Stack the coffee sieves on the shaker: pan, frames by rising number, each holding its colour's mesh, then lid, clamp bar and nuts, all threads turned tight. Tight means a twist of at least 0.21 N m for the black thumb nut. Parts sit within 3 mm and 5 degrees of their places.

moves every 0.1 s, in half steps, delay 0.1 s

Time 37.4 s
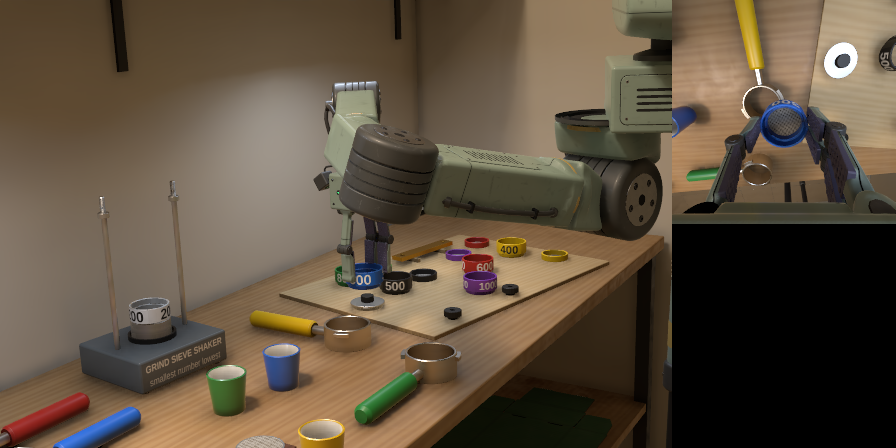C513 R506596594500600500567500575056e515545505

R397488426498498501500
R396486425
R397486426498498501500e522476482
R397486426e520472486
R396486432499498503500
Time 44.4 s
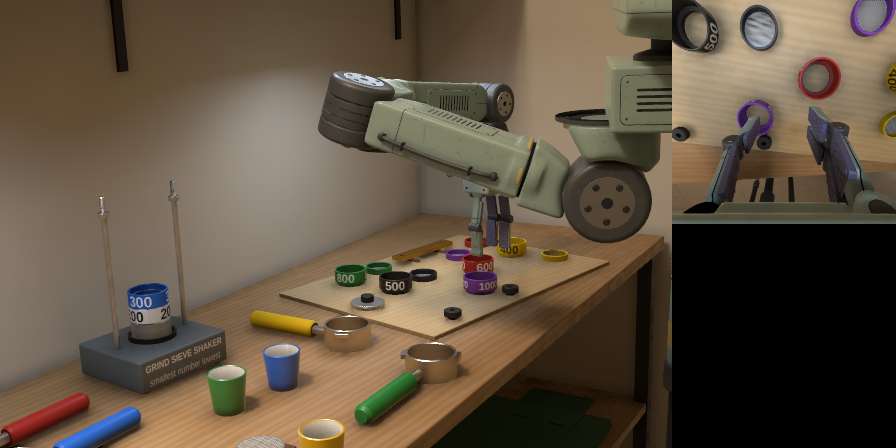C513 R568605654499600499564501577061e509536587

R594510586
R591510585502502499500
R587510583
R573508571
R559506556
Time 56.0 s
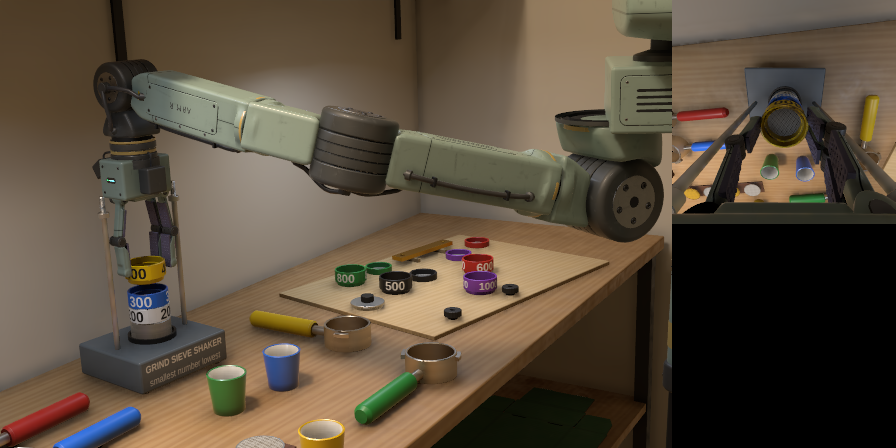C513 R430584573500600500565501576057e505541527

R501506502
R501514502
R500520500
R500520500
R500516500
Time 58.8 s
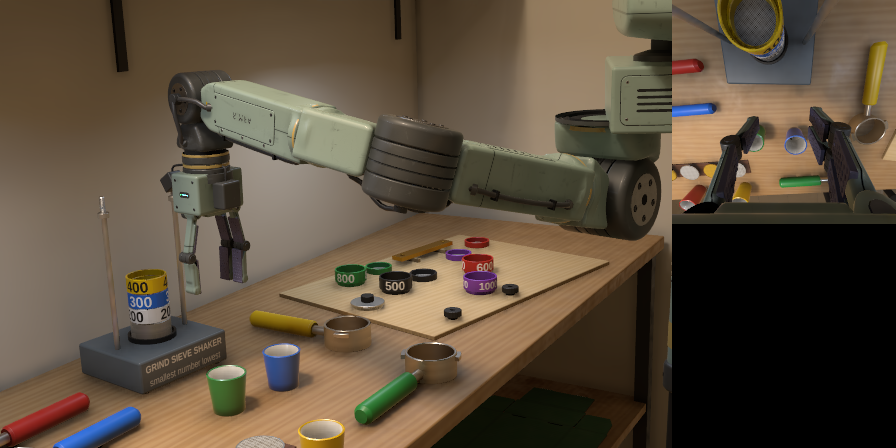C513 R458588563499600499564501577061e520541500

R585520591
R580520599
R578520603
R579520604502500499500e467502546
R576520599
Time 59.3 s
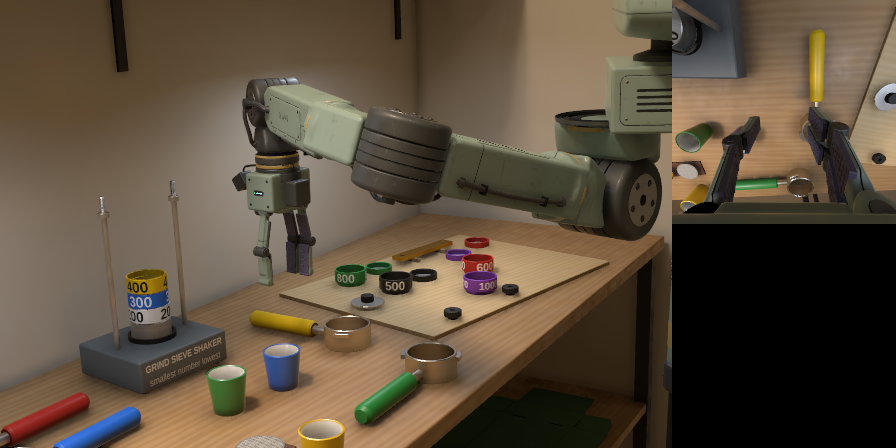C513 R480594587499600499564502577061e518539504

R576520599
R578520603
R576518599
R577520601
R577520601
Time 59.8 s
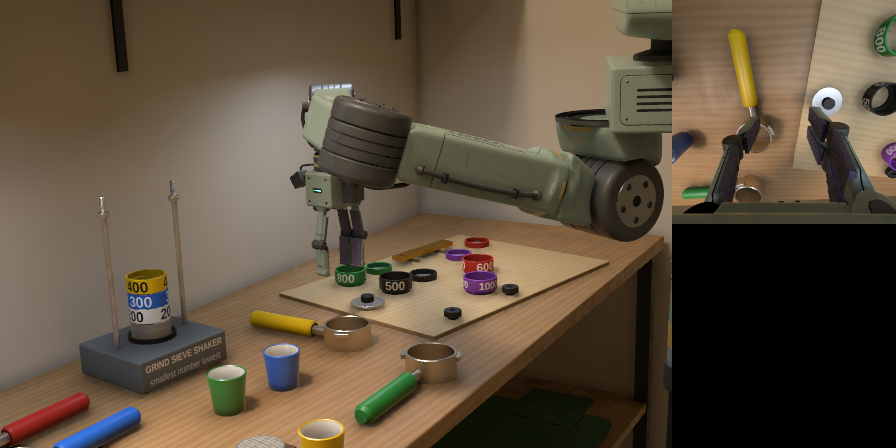C513 R501599613499600499564501577061e509538521

R577520601502502499500
R574518600
R575518602
R573520603e492510615
R569520596
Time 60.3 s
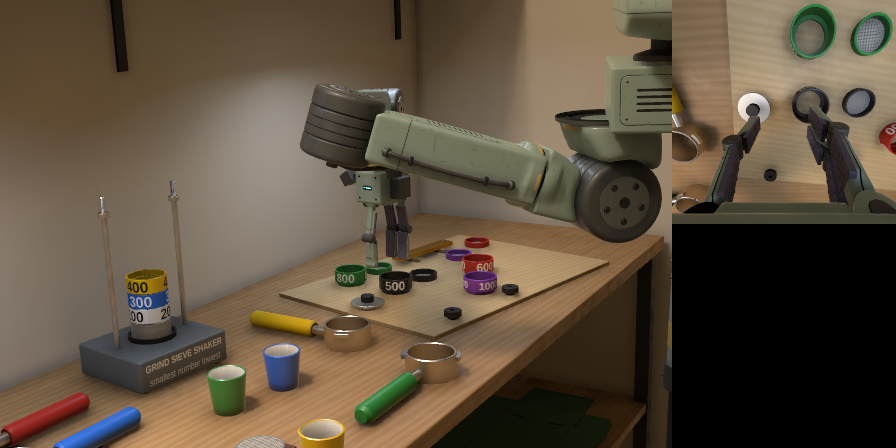C513 R521604640499600499565501576061e503537549

R566518594
R556514581
R544510565
R528508544
R519504528
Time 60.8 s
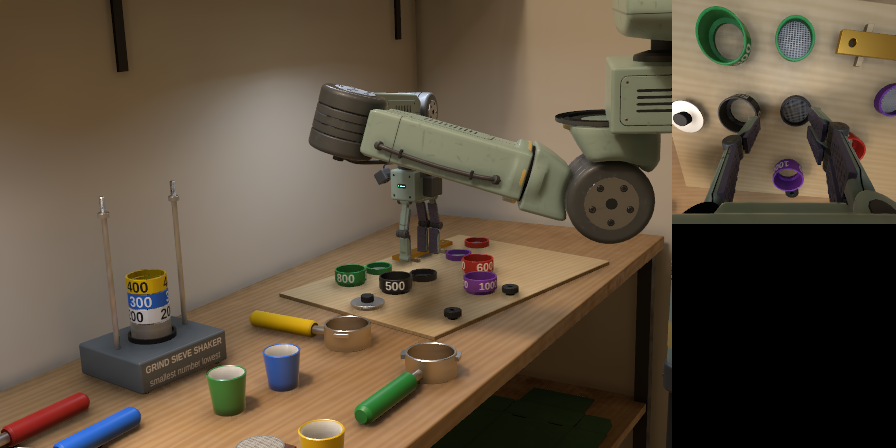C513 R536608661499600499565501576061e505539576

R510502513
hold
hold
hold
R500512500
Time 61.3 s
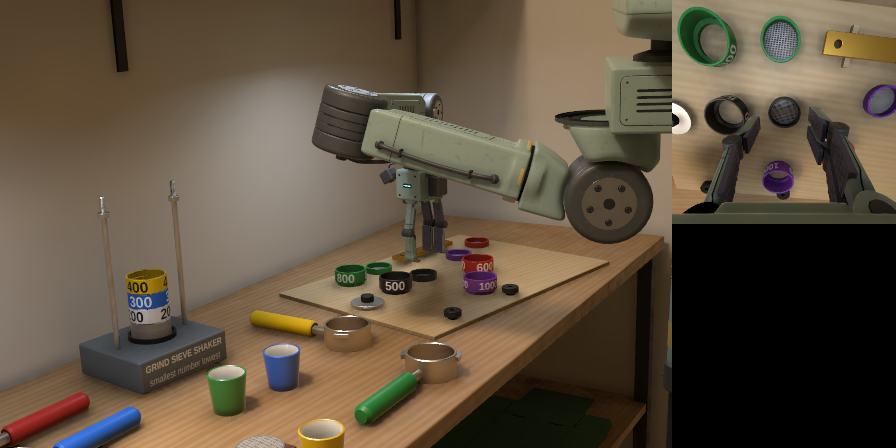C513 R537608664499600500565501576061e506539580

R500526500
R500536500
R500538500
R500530500
R498518501
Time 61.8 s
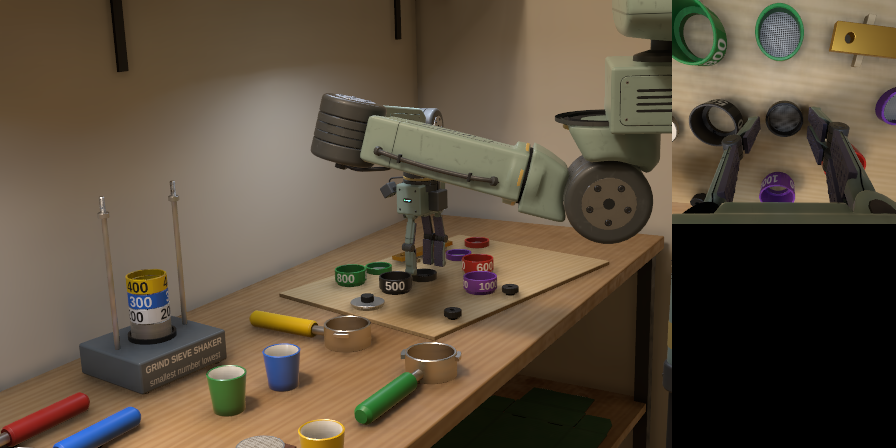C513 R537616664500600499565501576061e505542580

R500508500
R500504500500500500481
hold
hold
hold
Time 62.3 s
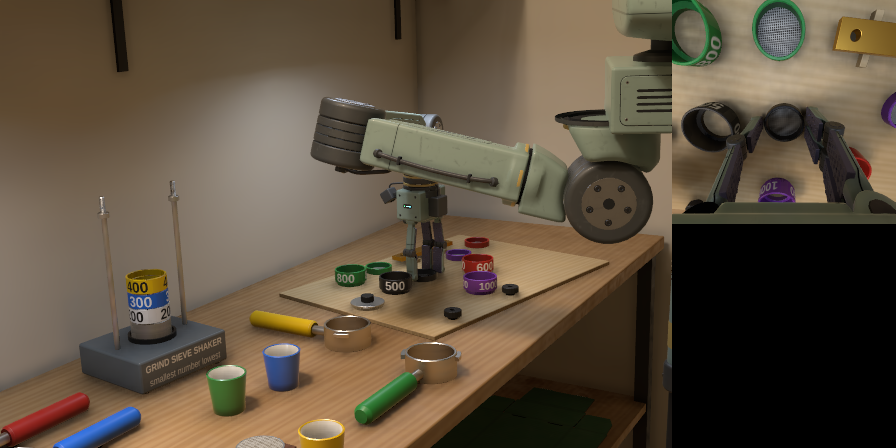C513 R537618664500600500565501576051e505544581

hold
hold
R500486500
R498470497500500500490
R490458487
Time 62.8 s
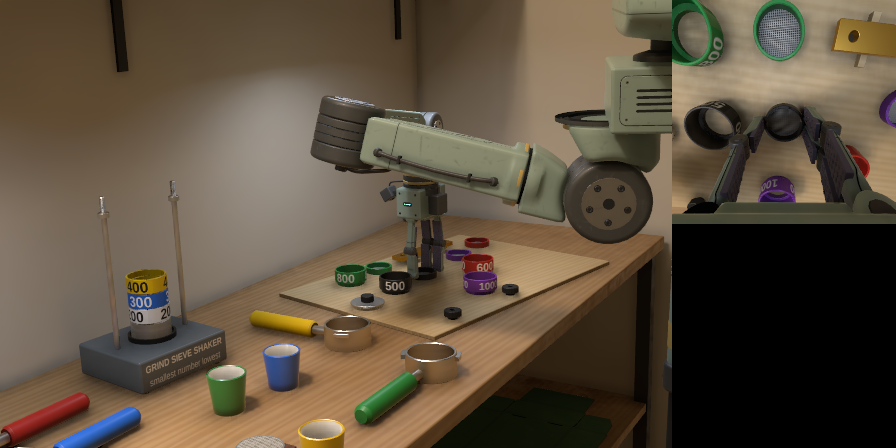C513 R537616664500600500565501576049e505543581

R481456476
R465466458
R454480446
R453490444
R458496450
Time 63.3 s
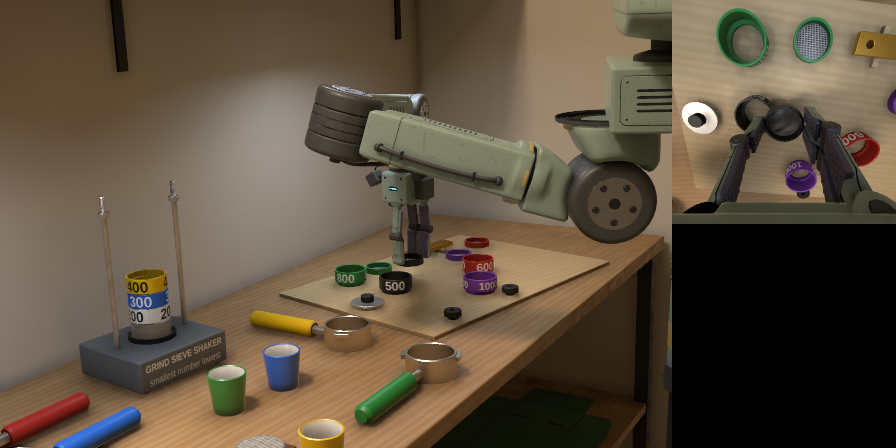C513 R529607654499600500565500576049e503538570

R471500464
R482500478
R491500489
hold
hold
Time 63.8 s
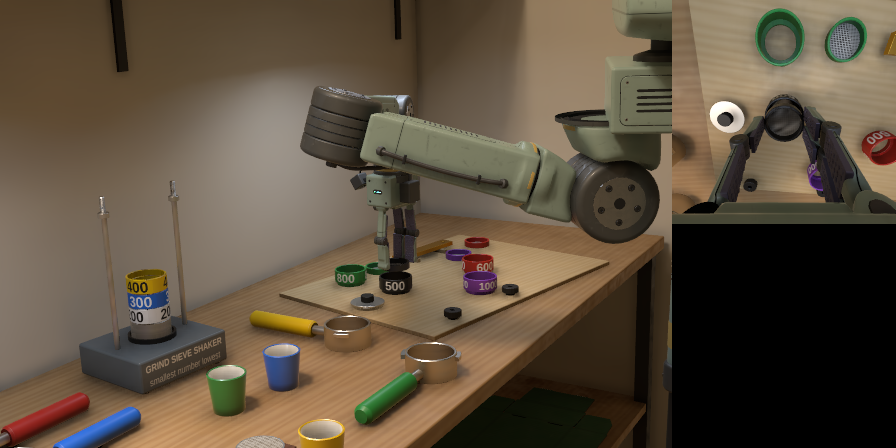C513 R524607647500600500565500576049e502538560

R499506503
R499512503
R500518500
R502520499
R500516500
R500510500
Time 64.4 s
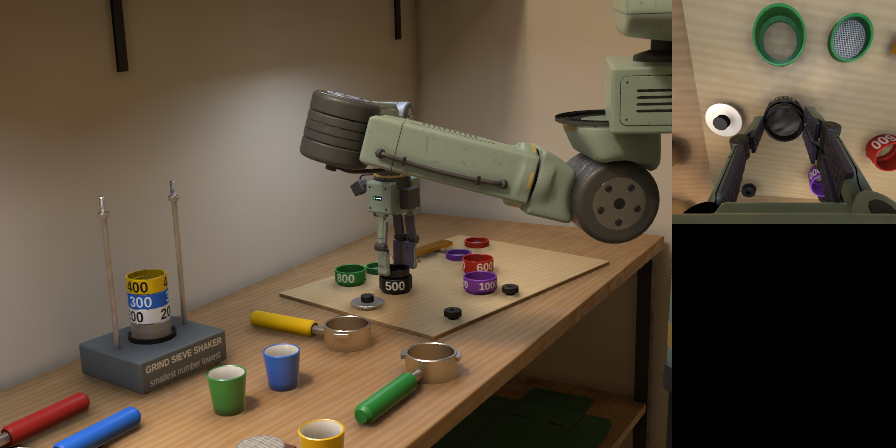C513 R524611647500600500565501576049e502540560

R500504500
hold
hold
R500500500500498500519
hold
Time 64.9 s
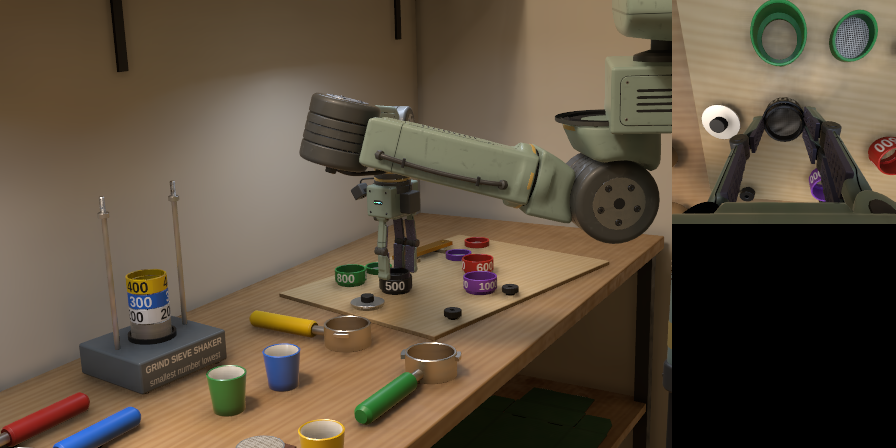C513 R524612647500600500565501576049e502540560

hold
hold
hold
hold
R500510500e497512502
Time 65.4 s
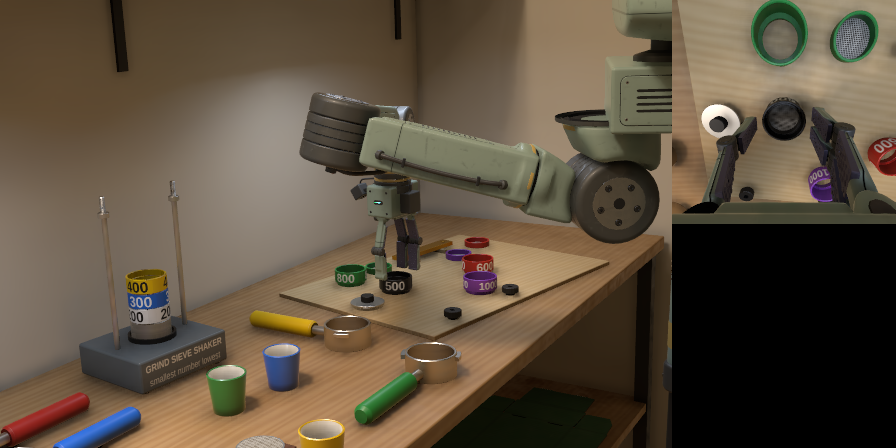C513 R524612647500600500564501577068e502540560

R499518498500502500500
R499520498
R500514500
R501508502
R500502500500500500481
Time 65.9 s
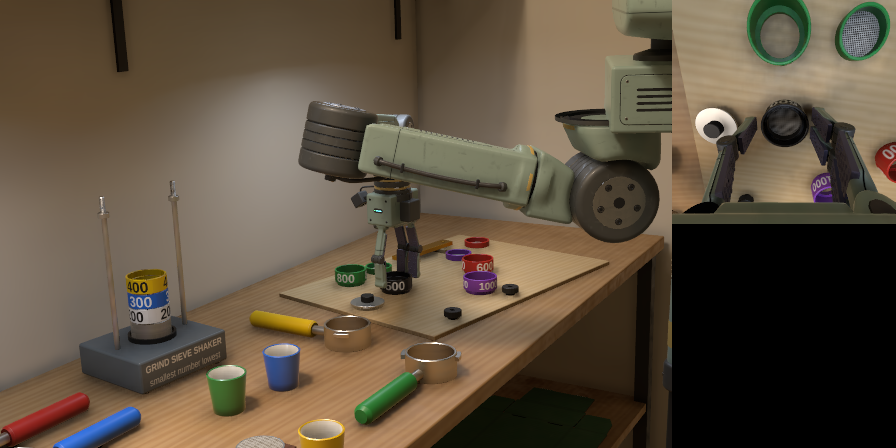C513 R523616647499600500565501576068e501543561

hold
R500500500500498500500
hold
hold
hold
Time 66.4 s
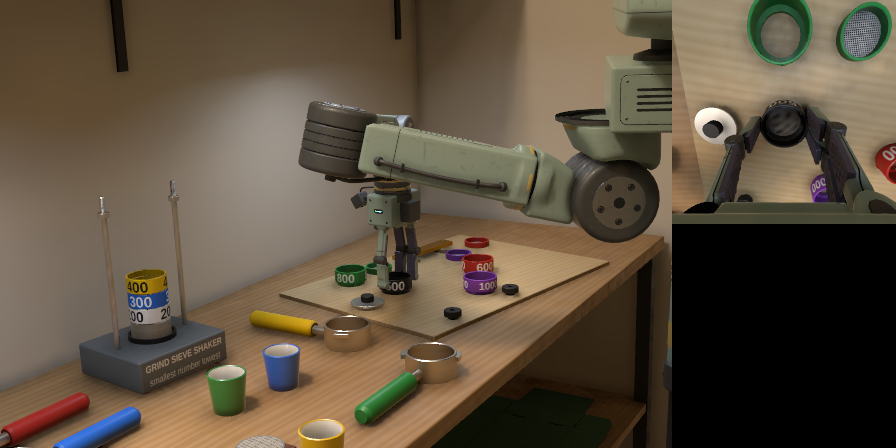C513 R523616647500600499564501577057e501543561

R499484498500500500491
R495468491
R482454466
R466452436
R453458409
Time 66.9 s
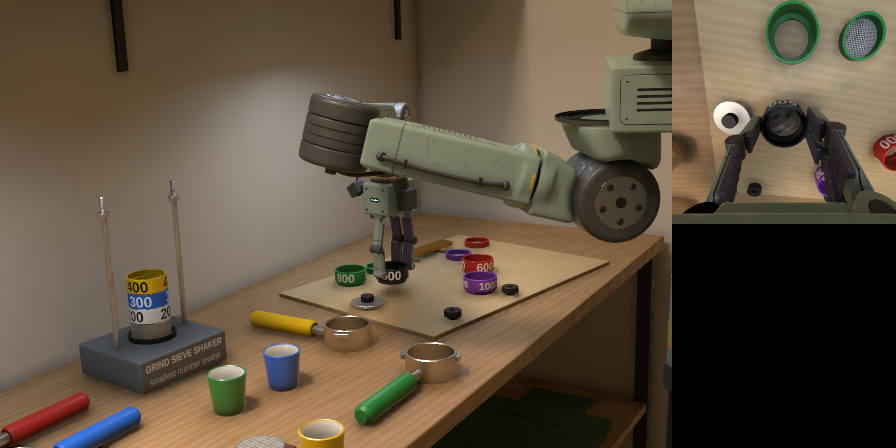C513 R521609642499600500564501577056e502540557

R443466394
R439470387
R439470387
R439472390e536506392
R435472392
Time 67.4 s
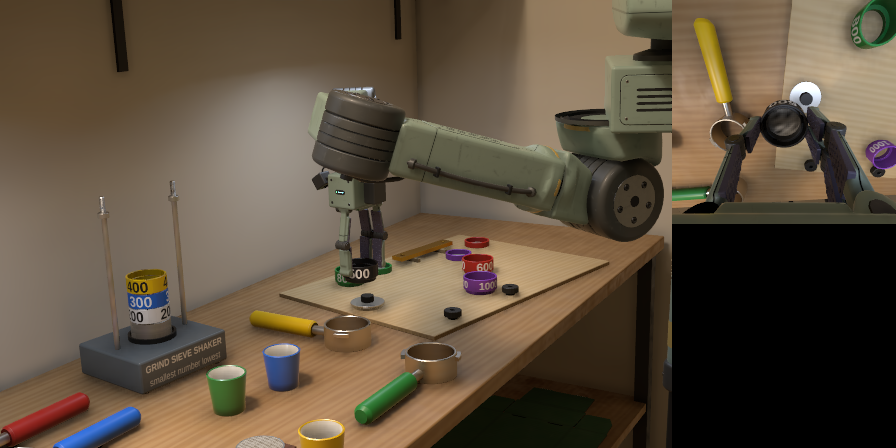C513 R506600614500600500564500577056e507537527

R432472391
R429470393
R427470397
R424472401
R416470403
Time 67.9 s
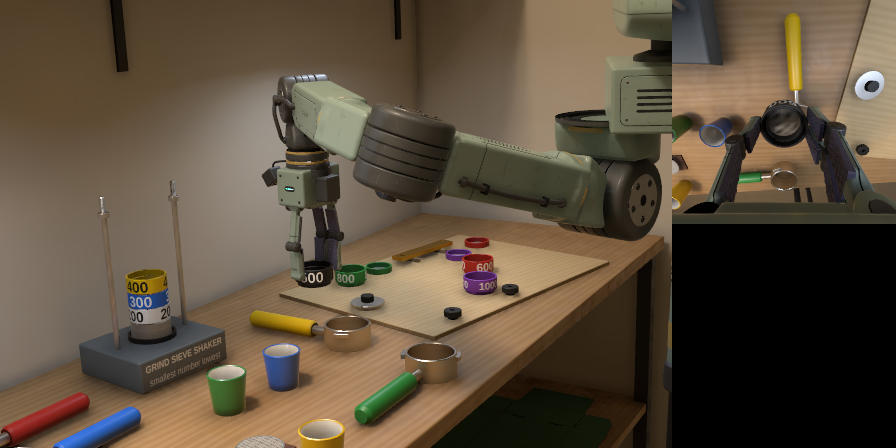C513 R487592586500600500564500577056e519539503

R411470411
R402468419
R393470431
R386472450
R386476473
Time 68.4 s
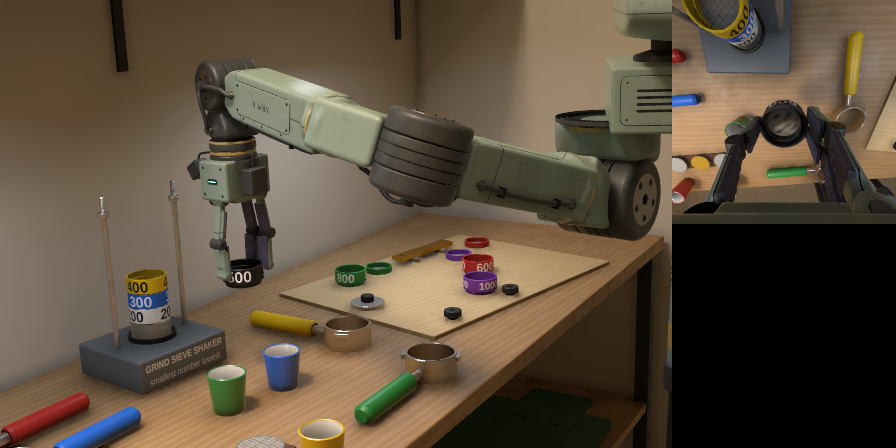C513 R462584564501600500564499577056e523539498

R397482499499502503500
R412488516
R429492529
R442496535
R453500538
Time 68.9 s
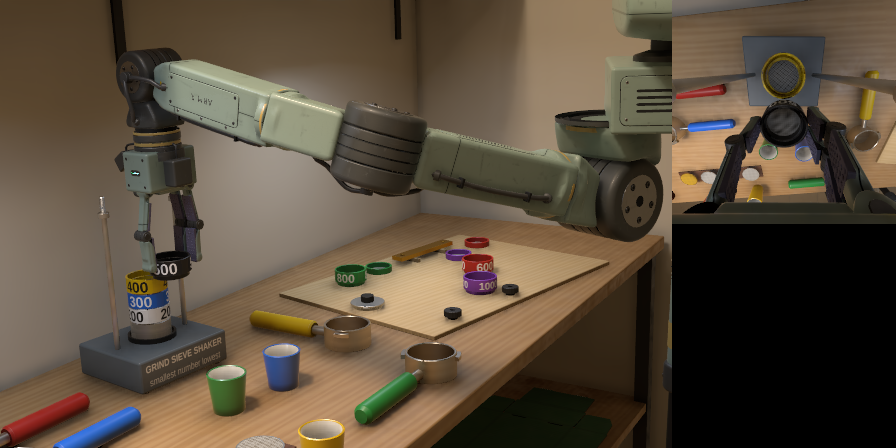C513 R439580565501600500565499576056e512539513

R458502539
R465502535
R473500525
R487500513
hold
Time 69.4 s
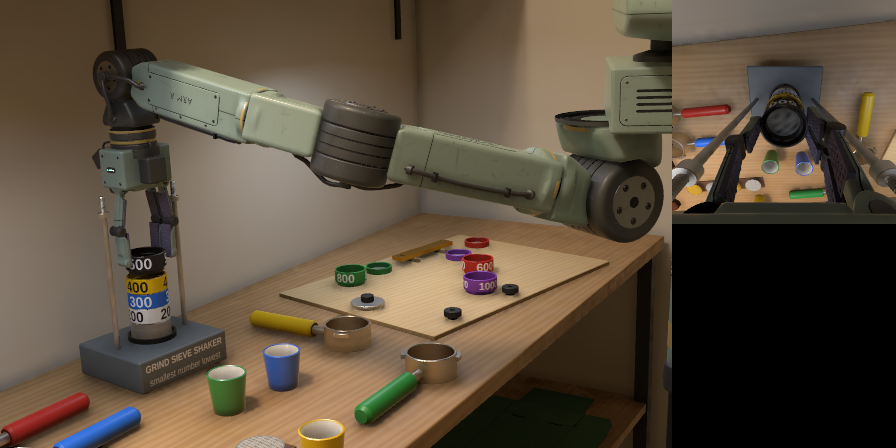C513 R430580573500600500565500576056e506539527

R499500503
hold
hold
R501506502
R501514502
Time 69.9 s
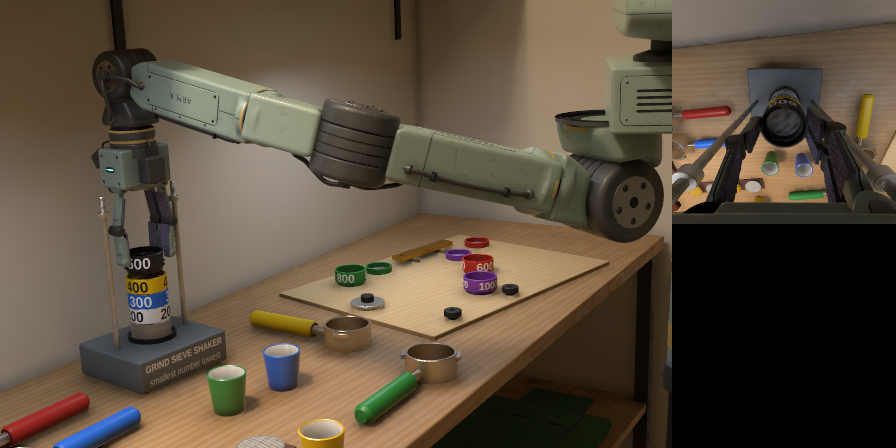C513 R430580573500600500565500576056e506539528

R500516500
R500512500
hold
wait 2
R499500498
R501500497500500500510
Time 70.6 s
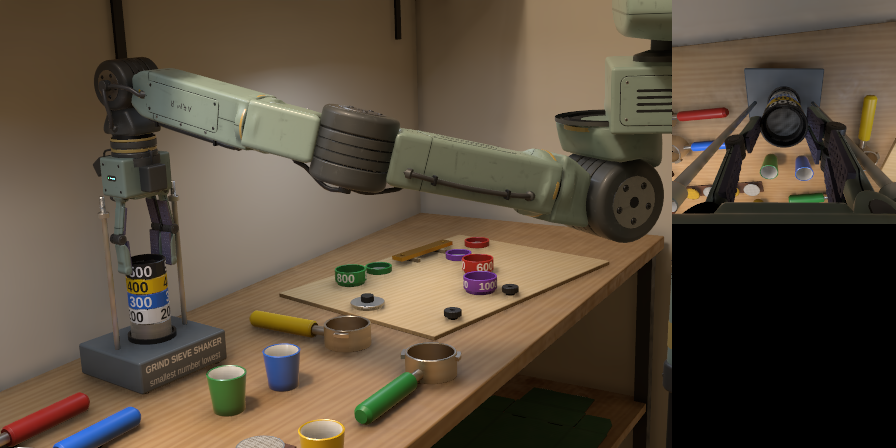C513 R430583574500600500565500576056e506541527

R501500497500498500507
hold
hold
hold
hold
R509494495
